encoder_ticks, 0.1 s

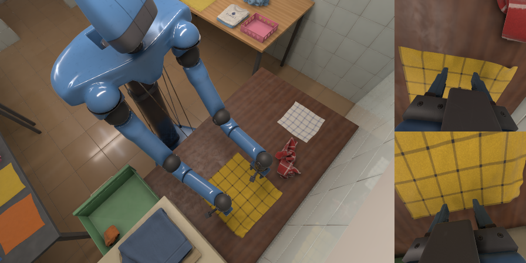R joints -8 38 65 0 -102 -81, 650 -141 60, 2 0 -100, 100 -3 2, 58. L joints -8 40 62 0 -100 95, 659 139 59, 2 0 -100, 100 -4 2, 58. Torso joints 627. Base. Camera 686 -232 1232, -35 24 -90, 70 71 -8
1962,2479,2789,2047,889,1131,58,1961,2501,2749,2045,909,3133,58,627,0,0,2048

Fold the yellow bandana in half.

1969,2488,2724,2045,933,1125,58,1960,2515,2675,2050,958,3135,58,627,0,0,2048
